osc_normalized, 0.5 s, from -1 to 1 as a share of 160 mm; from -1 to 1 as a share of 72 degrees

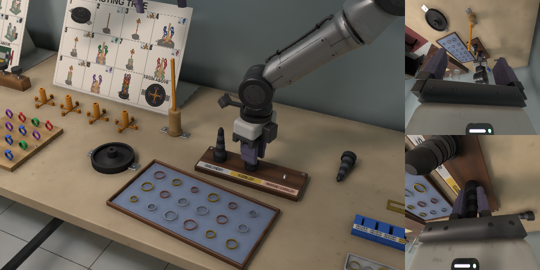R 123 -270 59, 0 -1 -100, 94 -34 0, 20. L 279 13 319, -20 -18 -96, 67 -74 0, 94. Base. Camera -669 -430 670, 77 27 -57, 34 -94 0

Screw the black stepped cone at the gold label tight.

[-0.001, 0.004, 0.000, 0.002, -0.006, -0.634, 1.00, 0.000, 0.000, 0.000, 0.000, 0.000, 0.000, -1.00, 0.000, 0.000, 0.000]
